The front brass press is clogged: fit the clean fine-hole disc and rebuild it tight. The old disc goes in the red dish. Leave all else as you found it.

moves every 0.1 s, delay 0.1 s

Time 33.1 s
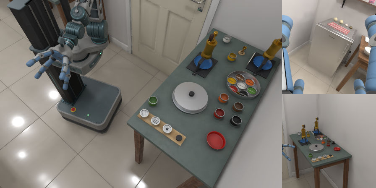C557 R401661379469518406417543535161t500407658i593500658m500593658r407500658e434627507

hold
R500497500
R500490500e500491500
R500482500e500482500
R499477500e500478500
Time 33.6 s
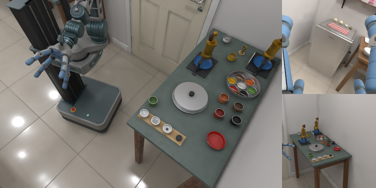C557 R401658379469517406417543535161t500407658i593500658m500593658r407500658e434626507

R500475500e500479501
R500476500e500479501
R500480500e500479500
R500485500e500479498
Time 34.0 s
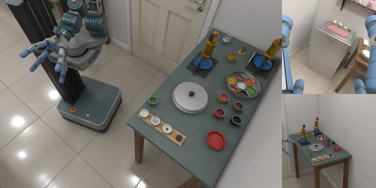C557 R400648379469518406417543535161t500407658i593500658m500593658r407500658e434617508

Re500485497
R500499500
hold
hold
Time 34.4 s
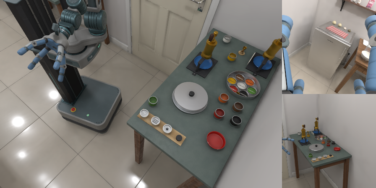C557 R401645379469518406417543535161t500407658i593500658m500593658r407500658e434610507

hold
hold
B504500504
B513500511
B523500520
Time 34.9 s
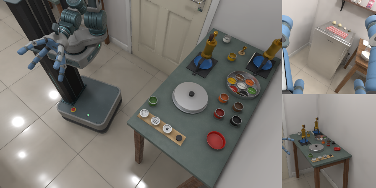C557 R401645379470518406417543535161t500407658i593500658m500593658r407500658e435611507

B532501528
B540501536
B547502541
R502500499 B553502546
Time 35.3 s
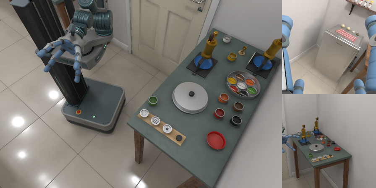C557 R423645377477518404414543528161t500407658i593500658m500593658r407500658e446611507

B559503550
B563503553
B565503555
B566504556
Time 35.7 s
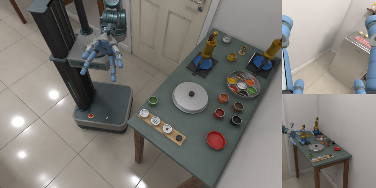C557 R465645377493518402411543514161t500407658i593500658m500593658r407500658e467611509

B566504557
B565504554
B561503550
B556503547
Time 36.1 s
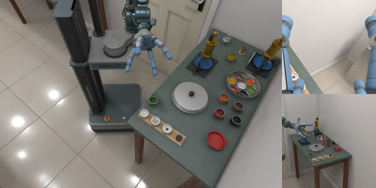C557 R512645386510518402410543498161t500407658i593500658m500593658r407500658e491611516

B551502542
B544502536
B536501530
B527501523
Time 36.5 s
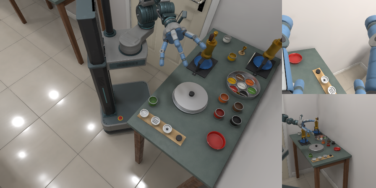C557 R548645398523518404411543486161t500407658i593500658m500593658r407500658e508611525

B518501515
R498500499 B508501507
hold
hold
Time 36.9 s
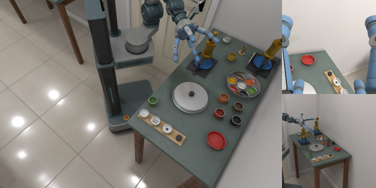C557 R560645404528517406412543482161t500407658i593500658m500593658r407500658e515611528

hold
hold
hold
R504499511505500502500t500502500i498500500m500498500r502500500 B500500500
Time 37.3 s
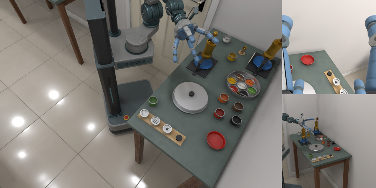C557 R559645404528518406412543482161t500407658i593500658m500593658r407500658e514611528

R509499523511499504500t500512500i488500500m500488500r512500500
R510498528515499504500
R509498526517499505500t500511500i489500500m500489500r511500500
R510498523518499505500t500511499i490500499m500490499r510500499
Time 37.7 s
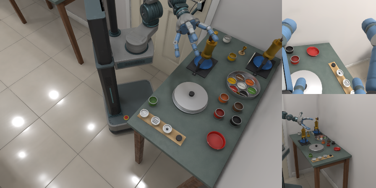C557 R562645412528531409410542487149t500416658i584500658m500584658r416500658e510611532

R509498522518498505500t500511500i489500500m500489500r511500500
R508498522519498504500t500511500i489500500m500489500r511500500
R508498521519497504500t500505500i489500500m500489500r511500500
R509499520519497504500t500505500i496500500m500496500r504500500
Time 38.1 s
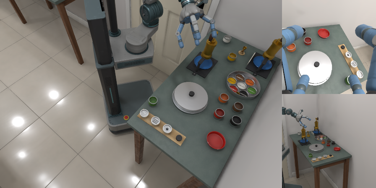C557 R566645422527556422408538495125t500429658i573500658m500573658r427500658e508612532

R509499520519497503500t500504500i496500500m500496500r504500500
R510499522519496503500t500505500i494500500m500494500r506500500
R510499524518496502500t500519499i470500497m500470497r530500497
R512499531515495500500t500508500i489500500m500489500r511500500
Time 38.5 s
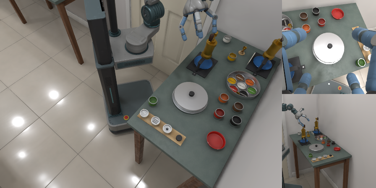C557 R569645432527577441406534501113t500435658i566500658m500566658r434500658e513611528

R514499538512495498500t500497500i504500500m500504500r496500500
R516499545508495496500
R518500548505494494500
R517500547503495494500
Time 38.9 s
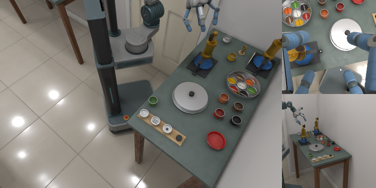C557 R575644449532585458407536500102t500438658i559500658m500559658r441500658e511611529

R515499543503495494500
R514500537504496494500
R512500532504496495500
R511500527504497496500
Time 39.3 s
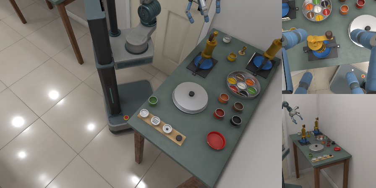C557 R582644467542583464410544496109t500436658i564500658m500564658r436500658e500612533

R509500522504498496500
R505500513
R501500504501499499500
hold
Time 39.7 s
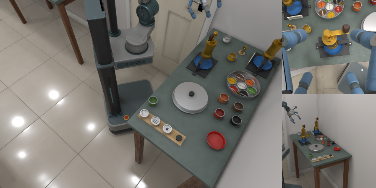C557 R585644477548582469413549495109t500436658i564500658m500564658r436500658e497612534

hold
R510502494502500502500t500506500i495500500m500495500r505500500
R521505487503500505500t500512500i489500500m500489500r511500500
R531509480505500508500i489500500m500489500r511500500
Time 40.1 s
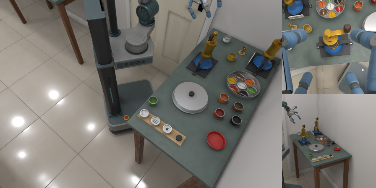C557 R587644476547583471412548495108t500437658i563500658m500563658r437500658e499612533

R534511478506500510500t500511500i488500500m500488500r512500500
R533519479508500512500t500506499i491500499m500491499r509500499
R528529482509500513500t500521495i469500492m500469492r531500492
R519537488509500514500t500507499i490500498m500490498r510500498
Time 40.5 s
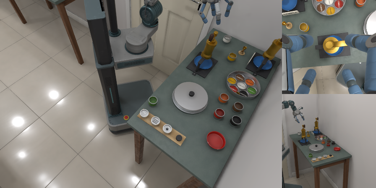C557 R600650468534592479406534499081t500450658i550500658m500550658r450500658e520610519

R510542495509500514500t500497501i504500501m500504501r496500501
R504544498508499514500
R502543498508500512500
R501540499507500510500e521510486
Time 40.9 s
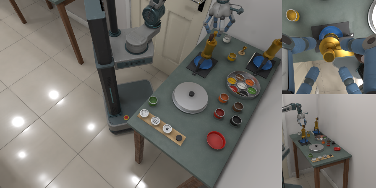C557 R605668465513599491401513502071t500454657i544500657m500544657r456500657e536612509

R500536500505500508500
R500530501503500505500
R500525500
R500520499
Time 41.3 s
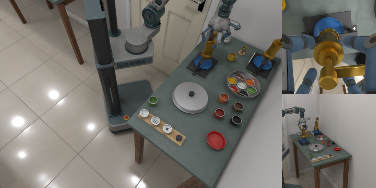C557 R605684465500600500400500503078t500452657i548500658m500548658r452500658e544616504

R499515500500500500500
R500508500
R500503500
hold
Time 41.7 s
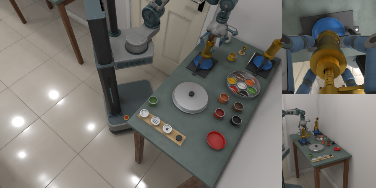C557 R605690465500600500400500503078t500452657i548500658m500548658r452500658e545617503

hold
R500502499t500506500i494500500m500494500r506500500
R501504499t500512500i488500500m500488500r512500500
Rt500512500i487500500m500487500r513500500
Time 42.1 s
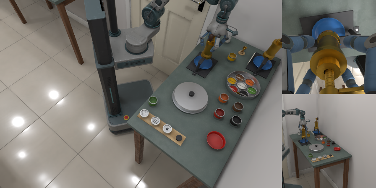C557 R605691465500600500400500503076t500452657i548500658m500548658r452500658e545617503

Rt500512500i487500500m500487500r513500500
Rt500505499i492500498m500492498r508500498
Rt500519493i472500488m500472488r528500488
R500500499500499500500t500532482i453500469m500453469r548500469
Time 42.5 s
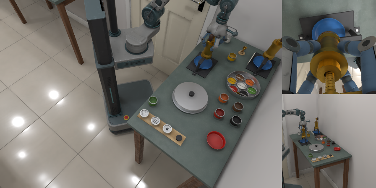C557 R605692465500600500400500503050t500466658i534500658m500535658r465500658e545617503

R500499499500492500500t500540474i445500456m500444455r556500455
R500499500501481499500i445500455m500444454r556500454
R500498500501463499500
R500498500500448500500r556500454
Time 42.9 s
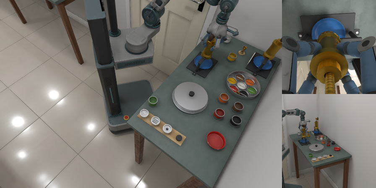C557 R605692465499600500400499490046t500468656i532500656m500533657r467500657e545617503

R500498500500441500500
R499498500500440499500
R499498500501440499500e498503500
R499498500501440500500
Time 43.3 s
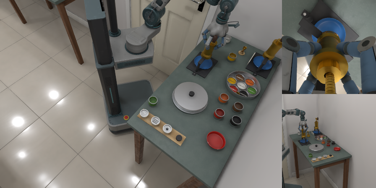C557 R605692465500600499440499420045t500468656i532500656m500533657r467500657e545616503

R499498500500440500500
R499498500500441500500
R499498500501441500500
R499498499501440501500
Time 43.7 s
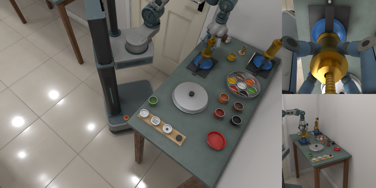C557 R605692465500600499525499403045t500468656i532500656m500533657r467500657e545617504

R499498499500440501500
R499498499500441500500
R499498499500441500500
R499498499500440501500
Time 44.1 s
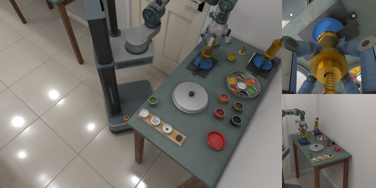C557 R605692465501600500591499459045t500468656i532500656m500533657r467500657e544616503

R500498499500440501500
R500498499500441501500t500530484i455500470m500453469r547500469
R500498499499441500500t500511496i482500493m500482493r518500493e501502501
R500498499499443500500t500499500i501500500m500501500r499500500
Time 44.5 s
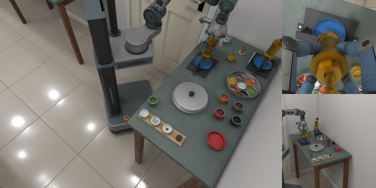C557 R605692465500600501589499545046t500468656i532500656m500533657r467500657e545615503

R500498499499454500500t500497500i503500500m500503500r497500500
R500499499500469501500t500496500i505500500m500505500r495500500
Rt500491501i509500500m500508500r491500500
R500500501500502500500i510500500m500509500
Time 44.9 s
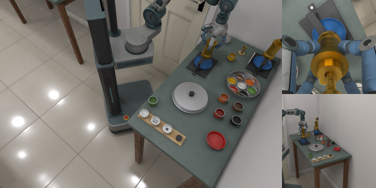C557 R605691464500600500541500591053t500465656i536500657m500537657r464500657e545616503

R500500501500518500500i506500500m500508500r495500500
R500500500500530500500m500503500
R500500500500543500500m500499500
R500500500500553500500
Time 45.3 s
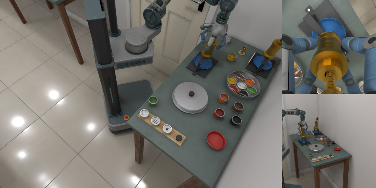C557 R605691464500600500560500580069t500457657i544500657m500545657r457500657e545616503

R500500500500557500500
R500500500500557500500
R500500500500557500500
R500500500500558500500e499504502
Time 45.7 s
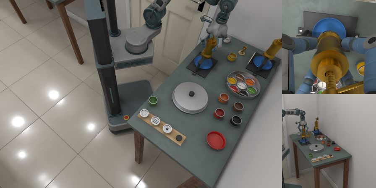C557 R605691465500600500599500511068t500457657i544500657m500544657r457500657e545615503

R500500500500558500500
R500500500500558500500i500500501
R500500499500558500500
R500501500500558500500i499500501
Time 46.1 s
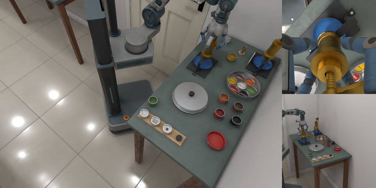C557 R605691465500600500573500431067t500457657i544500657m500543657r457500657e545616503

R500500500500558500500
R500500500500558500500
R500500499501558500500
R500500500500558499500
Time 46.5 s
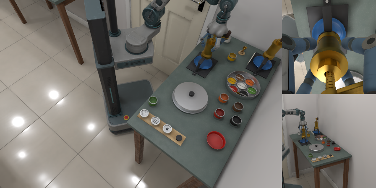C557 R605691465500600499494499400067t500457657i543500658m500543657r457500657e545616503

R500500500500558500500
R500500500501555500500t500505500i493500499m500495500r505500500
R500501499500545500500t500511500i487500499m500488500r511500500
R499500500500531500500t500511500r511500500
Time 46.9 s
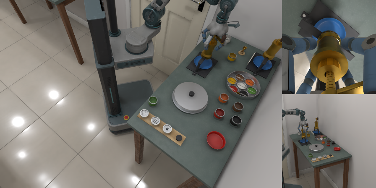C557 R605691465500600500421500439066t500458657i542500658m500543657r457500657e545616503

R500500501500516500500t500504500i495500500m500495500r506500500
Rr501500500
Rt500517493i474500488m500475489r525500489
Rt500532483i453500471m500454472r545500472
